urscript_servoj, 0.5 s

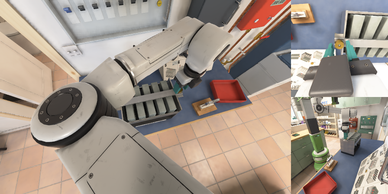R joints -62 80 94 111 -79 -90 103, 729 39 250, 0 1 -100, -46 89 1, 41. Torso joints 531. Camera 502 197 649, 41 1 -91, 3 -100 0
servoj([-1.0785, 1.3909, 1.6429, 1.9297, -1.3711, -1.5748, 1.8021])
rq_move(144)
set_torso([0.531])

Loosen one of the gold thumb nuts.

servoj([-1.0791, 1.3840, 1.6771, 1.9216, -1.3515, -1.5435, 1.8041])
